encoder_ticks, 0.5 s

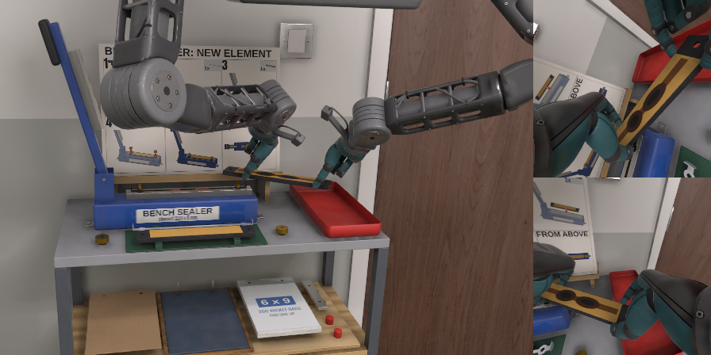R joints -45 33 -44 123 -61 -50 121, 177 -93 116, 25 43 -87, 87 -49 0, 23, tips 16 21 124, 15 72 125, 6 45 63, -10 43 55. L joints -30 12 -46 115 -52 -58 21, 258 47 116, 24 39 -89, -87 49 -2, 22, tips 15 -21 124, 15 -73 125, 6 -45 63, -10 -42 56. Torso joints 566. Base. Camera -1015 331 504, 93 -23 -29, -23 -97 4
1541,2420,1552,3442,1354,1485,3427,23,16,21,124,15,72,125,6,45,63,-10,43,55,1704,2187,1521,3359,1452,1387,2290,22,15,-21,124,15,-73,125,6,-45,63,-10,-42,56,566,0,0,2048

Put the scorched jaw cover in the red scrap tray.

1431,2425,1638,3415,1258,1414,3670,8,15,30,122,16,63,123,6,45,63,-10,43,55,1876,2132,1379,3205,1556,1419,2192,7,15,-31,122,16,-63,123,6,-45,63,-10,-41,56,566,0,0,2048
